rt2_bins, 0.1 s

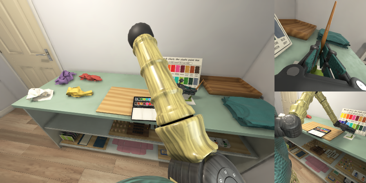R 341 -846 80, -71 -68 -17, -69 72 -1, 9. Base. Head -40 36. Camera 117 -56 572, 62 -52 -59, -64 -77 0

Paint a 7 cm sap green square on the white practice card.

0 128 128 128 128 128 128 255 128 128 128 128 128
